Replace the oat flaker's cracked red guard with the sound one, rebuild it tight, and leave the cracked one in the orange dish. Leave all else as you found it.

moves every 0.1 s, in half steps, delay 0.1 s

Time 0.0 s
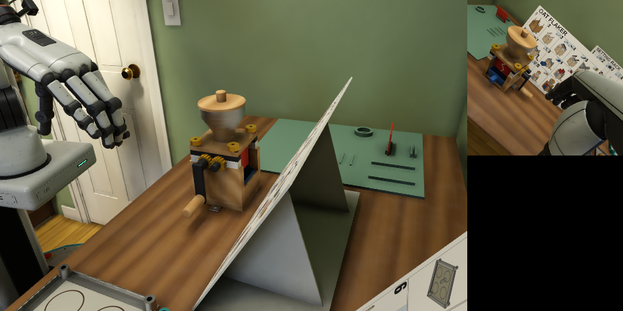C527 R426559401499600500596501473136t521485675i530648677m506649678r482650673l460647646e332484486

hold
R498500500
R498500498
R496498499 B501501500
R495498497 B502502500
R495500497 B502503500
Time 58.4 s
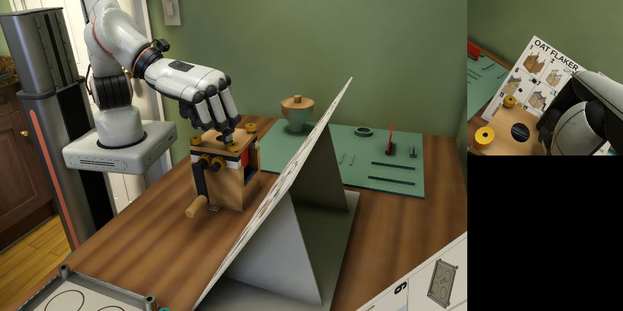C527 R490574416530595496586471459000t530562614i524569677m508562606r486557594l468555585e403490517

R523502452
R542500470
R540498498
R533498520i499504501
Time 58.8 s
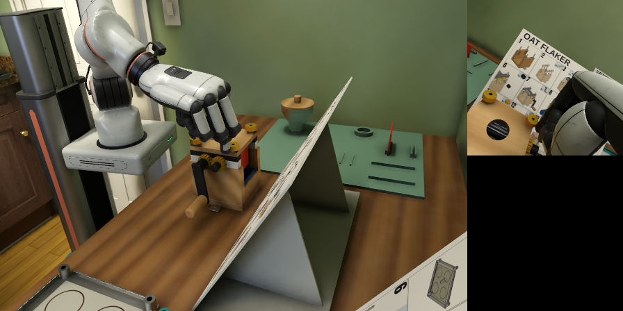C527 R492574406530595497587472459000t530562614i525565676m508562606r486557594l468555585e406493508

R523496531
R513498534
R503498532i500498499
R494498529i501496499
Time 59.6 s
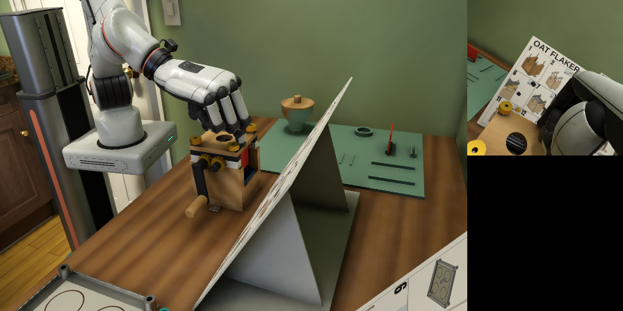C527 R496574415530595497587471459000t530562614i524576679m508562606r486557594l468555585e405491515

R461498467i501493498
R479500450
R512502458i500501500
R536500473
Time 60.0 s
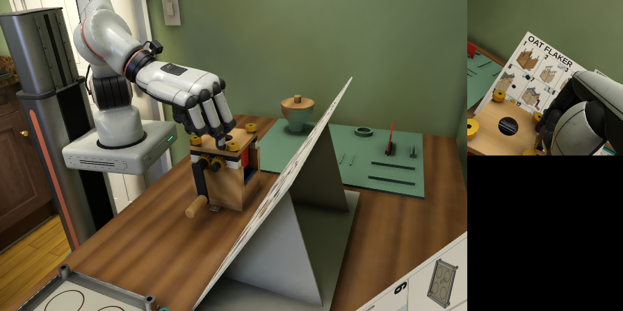C527 R489574409530595497587471459000t530562614i525564675m508562606r486557594l468555585e404491512

R540498498
R533496519
R523496533
R516498540i499503501
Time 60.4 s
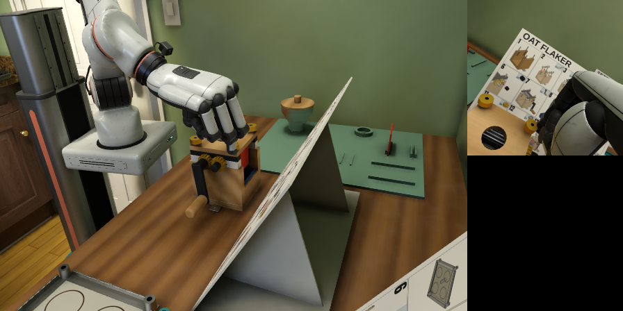C527 R495574405529596497587472459000t530562614i525566676m508562606r486557594l468555585e407493508

R506498542i500501500
R493500535i500498500
R479498525i501496499
R470498518i501495498
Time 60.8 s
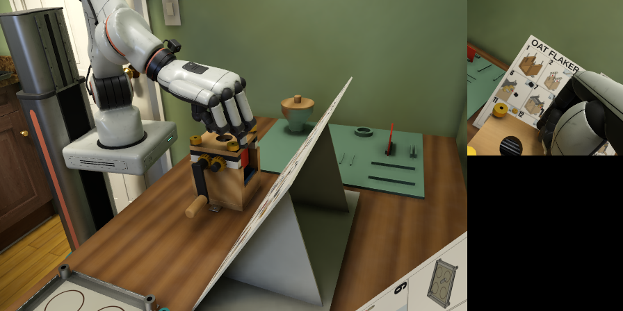C527 R498574413530595497587471459000t530562614i524573678m508562606r486557594l468555585e406491512

R463498507i501491497
R457498494i501490497
R466498489i500494498
R483498492
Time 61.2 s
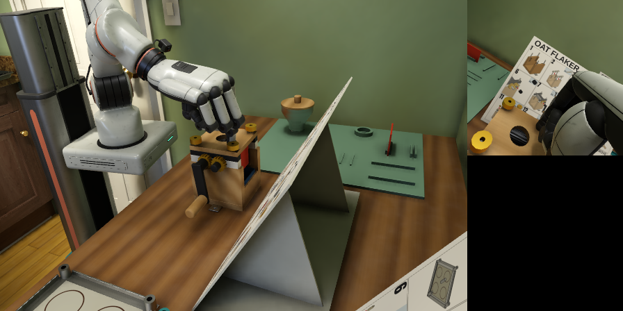C527 R492574415530595497587471460000t530562614i525566676m508562606r486557594l468555585e404490516

Ri500501500
Ri499503501
hold
Ri500501500
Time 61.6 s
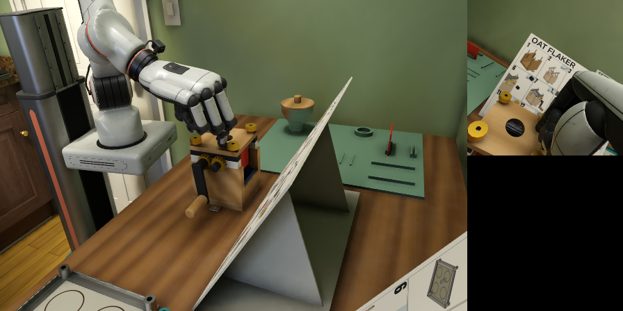C527 R490574414530595497587471459000t530562614i525566676m508562606r486557594l468555585e403490516

R497498490i500501500
R491498469i500501500
R504500457
R529500462i499505502
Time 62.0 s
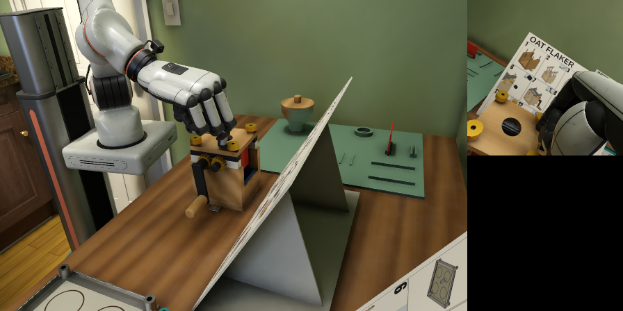C527 R489574411530595497587471459000t530562614i525567676m508562606r486557594l468555585e404491513

R542500484i500500501
R536498509i499504502
R526496527i500499500
R515496532i501496499
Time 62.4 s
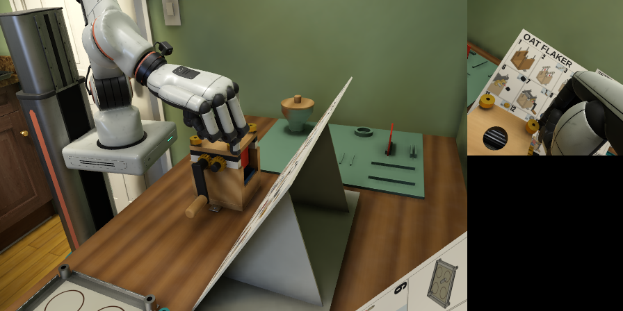C527 R496574406529596497587472459000t530562614i524571678m508562606r486557594l468555585e407493508

R507498531i501495499
R498498531i501493498
R488498526i501492497
R477498522i501490497
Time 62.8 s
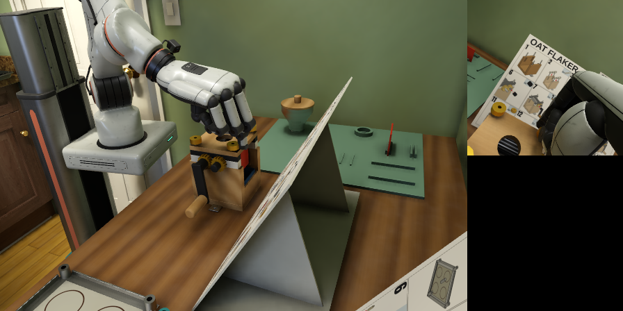C527 R498574412530595497587471459000t530562614i524574679m508562606r486557594l468555585e406491512

R465498511i501491497
R455498498i501494498
R457498480i501492497
R470500458i501494498
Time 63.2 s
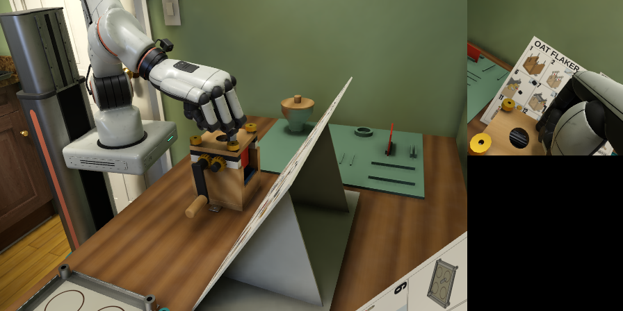C527 R493574415530595497587471459000t530562614i525565676m508562606r486557594l468555585e404490516

R498502456i500501500
R527500464i499505502
R542498486i499505502
R538498511
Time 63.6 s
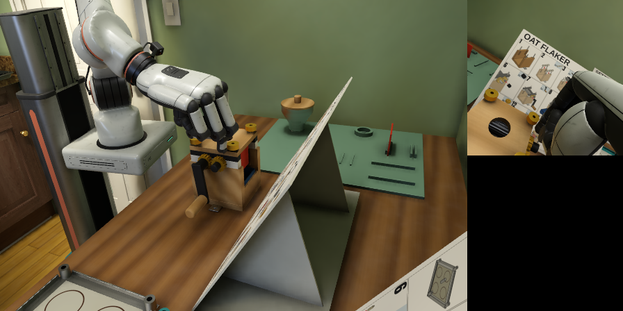C527 R491574406530595497587471459000t530562614i525564675m508562606r486557594l468555585e406492509

R526496527i500503501
R517498534
R507498535
R497500535i501494498
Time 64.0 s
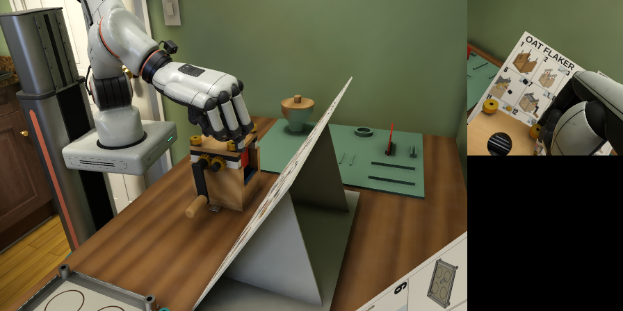C527 R497574408530595497587472459000t530562614i524573678m508562606r486557594l468555585e407492509

R486498528
R477498521i500493498
R465498511i500494498
R455498498i500495498
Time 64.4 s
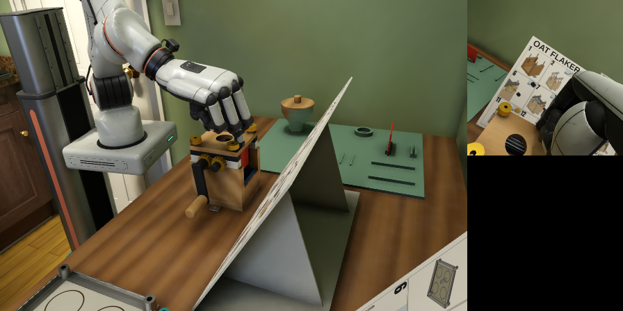C527 R497574415530595497587471459000t530562614i525569677m508562606r486557594l468555585e405491514

R457498480
R472500462i500501500
R500500458i499503501
R529500465
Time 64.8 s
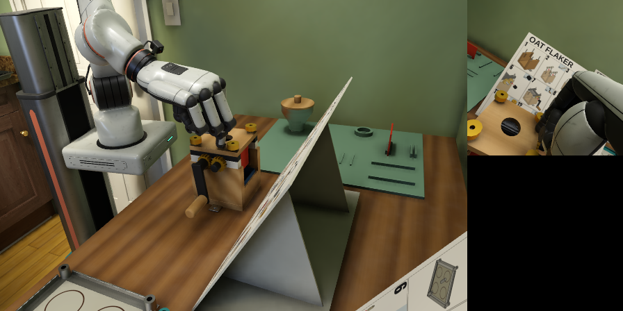C527 R489574411530595497586471459000t530562614i525564675m508562606r486557594l468555585e404491513

R542498486i499503501
R536498509i500501501
R524498527i500501501
R515498532i500501500
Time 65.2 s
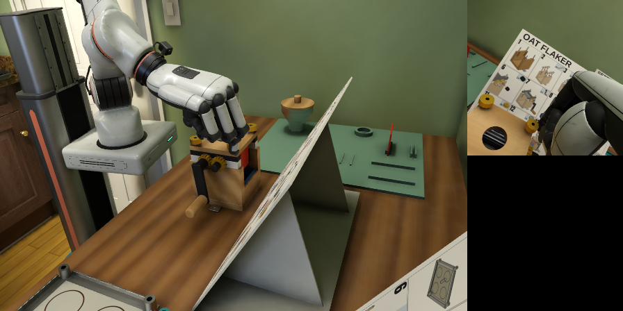C527 R495574406529596497587472459000t530562614i524570677m508562606r486557594l468555585e407493507

R507498531i500497499
R496500531i501494498
R486498526
R475498522i501493498
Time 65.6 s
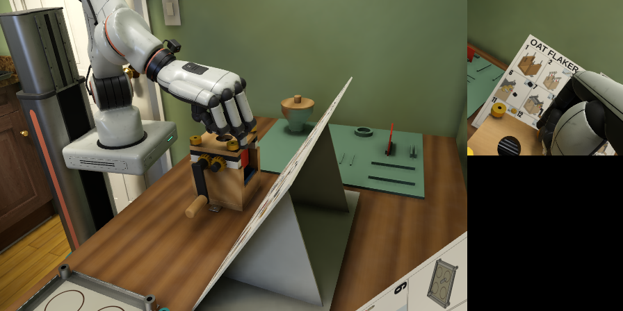C527 R498574412530595497587471459000t530562614i524572678m508562606r486557594l468555585e406492512

R465498509
R457498498i500499500
R463498493i500501500
Ri499502501
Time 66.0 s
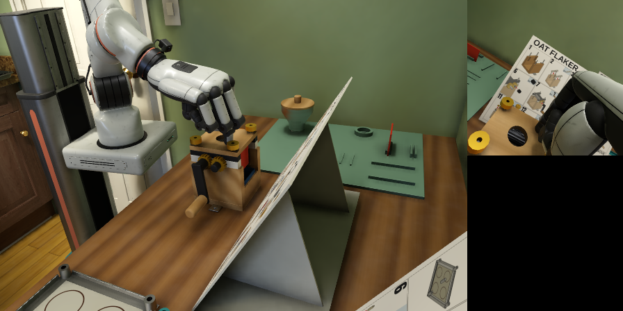C527 R492574414530595496587471459000t530562614i525564676m508562606r486557594l468555585e404491515

R496500503i499503501
hold
Ri500502501
hold
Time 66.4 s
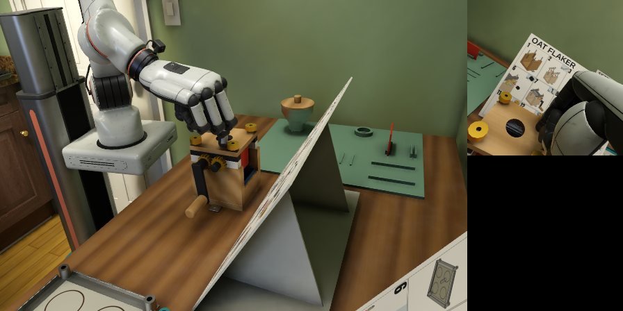C527 R490574414530595497587471459000t530562614i524568677m508562606r486557594l468555585e403490516

R500496500
R500480500
R502466500501500504500
R508464499502500512500
R515474494503498518500
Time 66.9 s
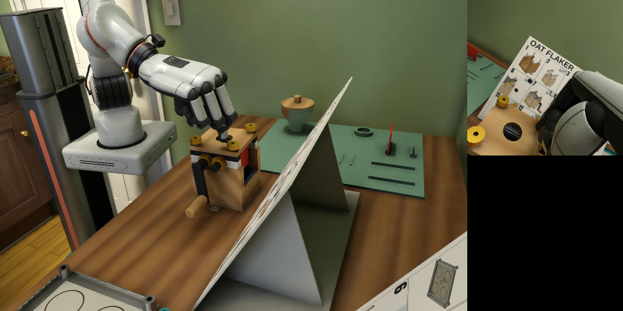C527 R490570414529596497587472459000t530562614i525567677m508562606r486557594l468555585e403490516

R521482491503498522500
R523486489502500526500
R521488489501500524500
R517490492501500520500
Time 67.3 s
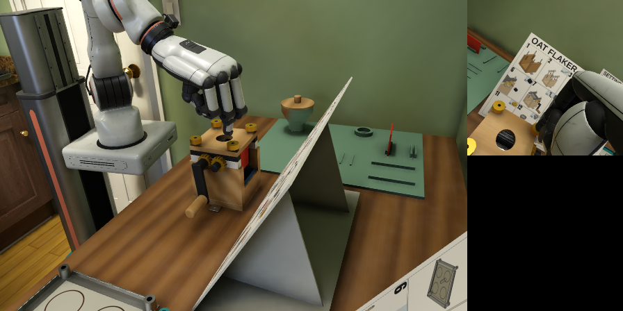C527 R493566412513599500590488459000t530562614i525567677m508562606r486557594l468555585e407492512

R513494494500500516500
R510494497500500512500
hold
hold
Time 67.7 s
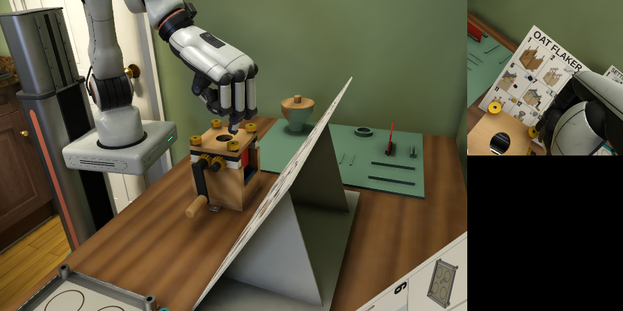C527 R495565410500600501591501459000t530562614i525567677m508562606r486557594l468555585e411493507

hold
hold
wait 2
Rt499501511i498513503
Rt497489541i496539506
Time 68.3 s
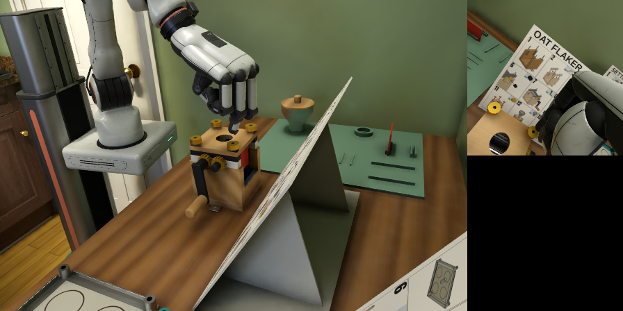C527 R495565410499600500591501459000t530562614i525567677m508562606r486557594l468555585e411493507

Rt493455561i496562504
Rt493429548i498562499l501500499
Rt495437522i500546495
Rt498462501i501527494l501501500
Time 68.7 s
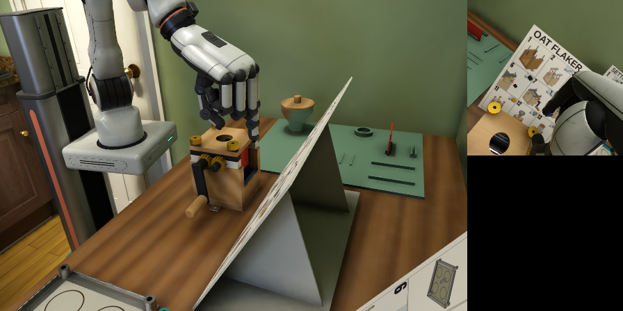C527 R495565410499600500591501459047t524523675i521621682m508562606r486557594l469555585e411493507

Rt499485498
Ri500507498
Rl501500500
Rt500502501i499500500
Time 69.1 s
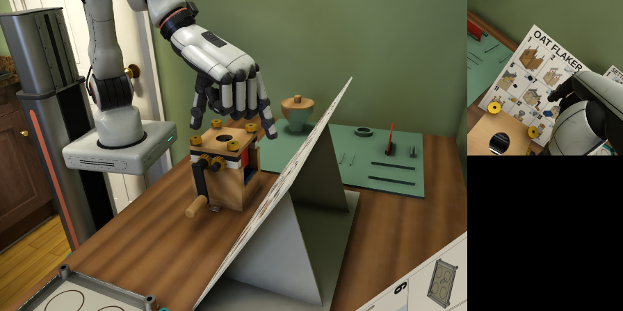C527 R495565410499600500591501459098t522485675i522648677m508562606r486557594l469556585e411493507

R498500502t500511502i500494502
R498502502t500516502i500489502
R500504502t500514500i500489501
R500504502t500509500i500489500
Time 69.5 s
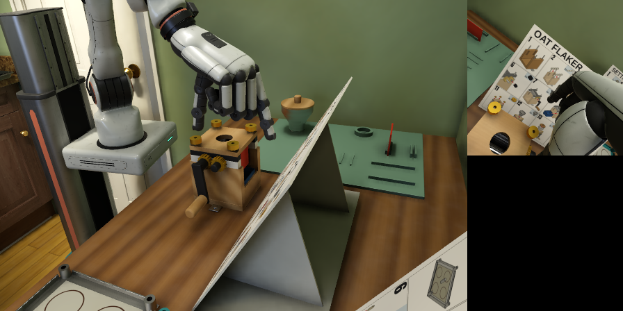C527 R495565410499600500591501459086t522495677i522642678m508562606r486557594l470556585e411493507

R498504502t500509499i500490499
R498504500t500513500i500488500
R498504500t500512500i500488500
R498504502t500511500i500487500
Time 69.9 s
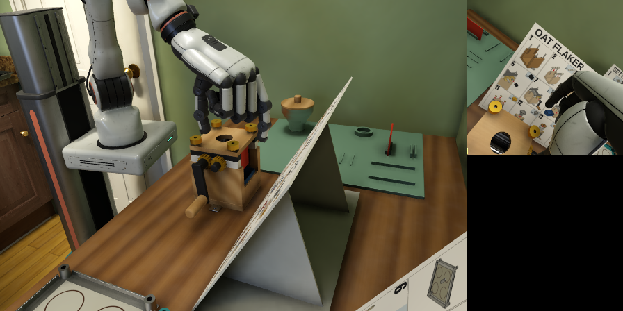C527 R495566410499600500591501459065t522508677i522627678m508562606r486557594l470556585e411493507

R498504502t500509496i500488496
R500504502t500509490i500488489
R500504502t500510485i501488481
R498504502t500507487i502489483
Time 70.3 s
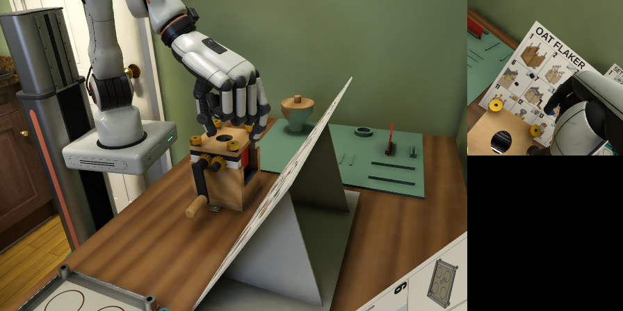C527 R495568410499600500591501459042t522523673i522610673m508562606r486557594l470556585e412493507

R498502502i502490490
Rt502506492i501497497
Rt501505494i500497499
Rt501503496
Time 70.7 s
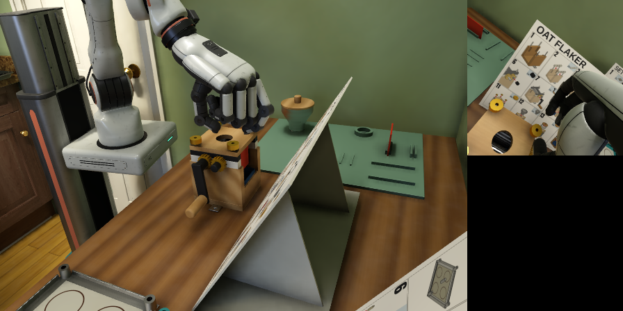C527 R495569410499600501591501459028t523531659i524597657m508562606r486557594l470556585e412493507

Rt500501499i500498500
Rt500502500
Rt500504500
Rt500503499i500498499r500500499l500500499
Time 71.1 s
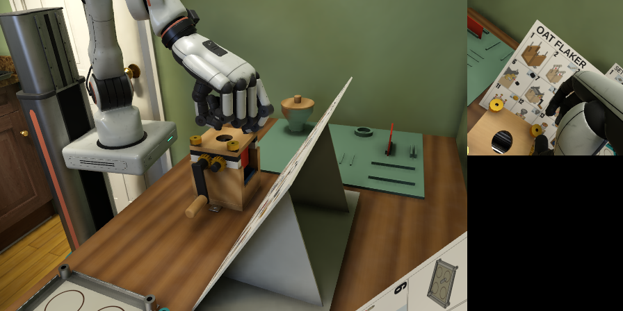C527 R495569410499600500591501459023t523534655i524596657m508562605r486557594l470556585e412493507

Rt501505498i501495498m500500497r500500497l500500497
Rt500501499i500498499m501500500r500499500l501500500
Rt501503499i501496499m500500498r500500498l501500498
Rt500499501i499502501m500500502r500500502l500500502
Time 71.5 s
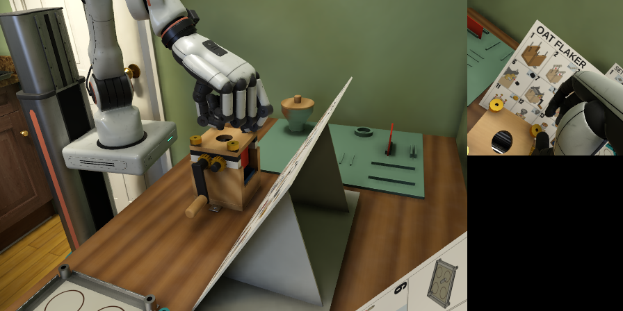C527 R495569410499600500591501459017t524539653i524593655m509562604r486557593l470555583e412493507

Rl500500501
Rt500498501i499503501
hold
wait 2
R498512500
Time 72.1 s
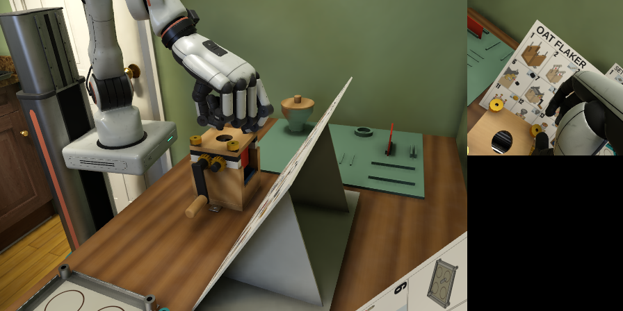C527 R495569410499600500591501459019t524538654i524596656m509562605r486557594l470555585e412493507

R498526500
R498532500
R498530502
R498526502
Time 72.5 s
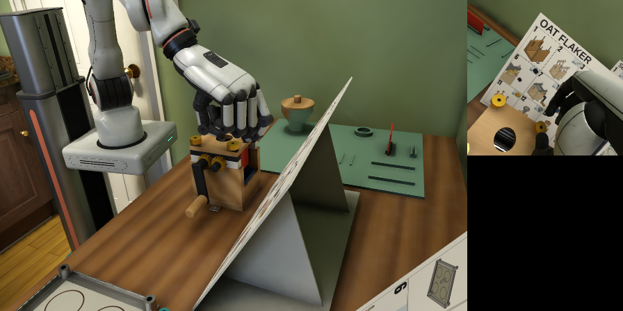C527 R495574410499600501591501459019t524538654i524596656m509562605r486557594l470555585e412494506

R498522502
hold
R498502500
hold
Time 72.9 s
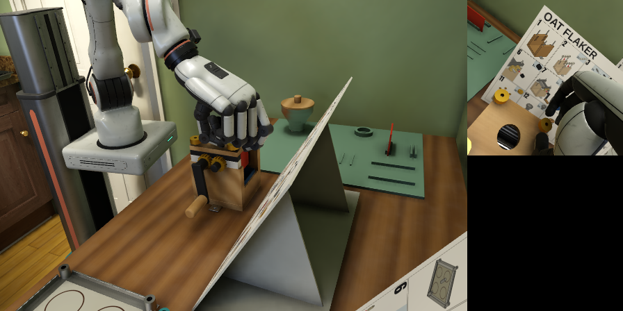C527 R495578410499600500591501459019t524538654i524596656m509562605r486557594l470555585e412494506

hold
R500498502t500504500i500497500
Rt501507500i501495500
hold
Rt500503500i500495500
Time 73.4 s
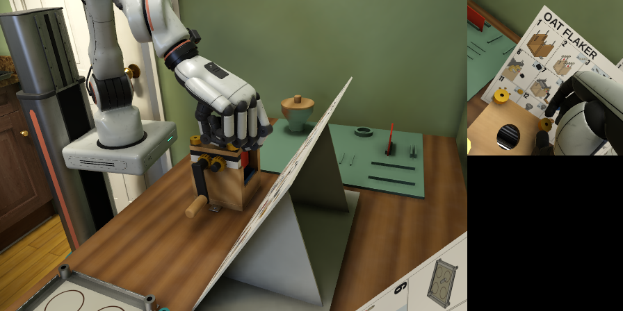C527 R495578410499600500591501459013t524542654i524592657m509562605r486557594l470555585e412494506

Rt499496500i500495500
Ri500495500
Rt500496500i501495500
Ri501495500
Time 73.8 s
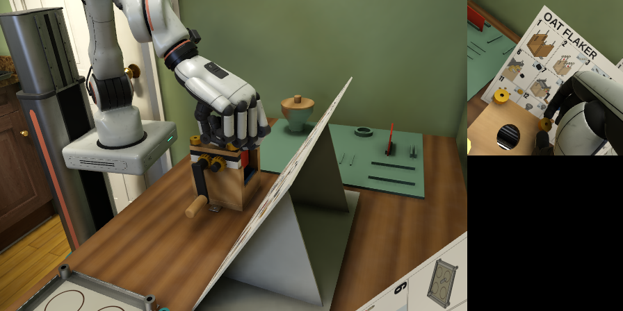C527 R495578410499600500591501459013t524540655i525587657m509561605r486557594l470555585e412494506

Ri501495500
Rt500504500i500499499
Rt500506499i500497498m500500498r500500498l500500498
Rt501508498i501495497m500500495r500500496l501500496
Rr500500496l501501496
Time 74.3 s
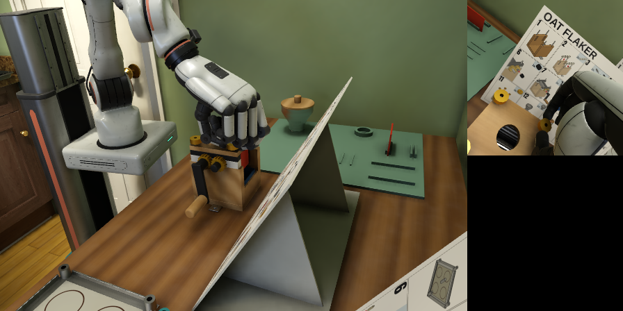C527 R495578410499600500591501459010t524542655i525585657m509562605r486557594l470555584e412494506

Rm500500495r500500496l501501496
R498496502t500504499m500500496r500500496l501501496
R498490502i500495498m500500496r500500496
R498482502m500500496r500501496l500501497
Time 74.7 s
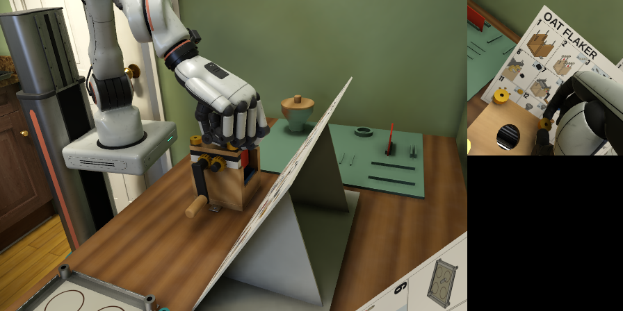C527 R495578410499600500591501459008t525544654i526585657m509562598r486557588l470556579e412494506

R498474502m500500496r500501496l500501497
R501468504m500500496r499501496l500501497
R509466523t500505499i501494498m500500496r499501496l500501497
R521470546m500501497
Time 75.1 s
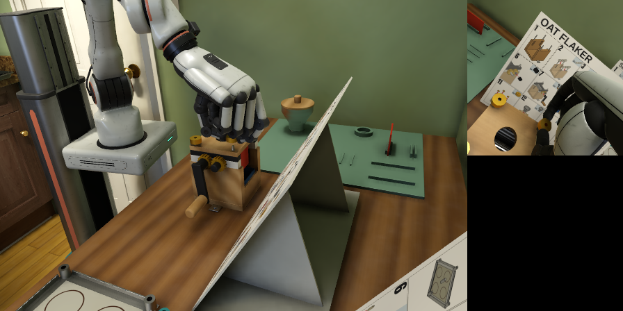C527 R495573410500600500591501459008t524544654i525584657m509562593r486558583l470558575e412494507

R534482570
R541494587t500506498m500502498r500502499l500501499
R546498596t501507497i501494497r500502499
R547498600
